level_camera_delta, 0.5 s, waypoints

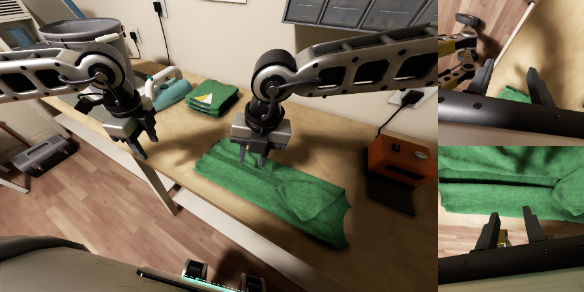R 82 314 229, 0 100 0, 98 0 -22, 36. L -194 317 274, 1 100 0, 20 -1 98, 52. Base. Head 12 49. Camera 428, 0 75 66, 100 0 0

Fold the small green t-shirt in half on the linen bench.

R489504521498504500511 L517504499499485496500 B500500500 E500500
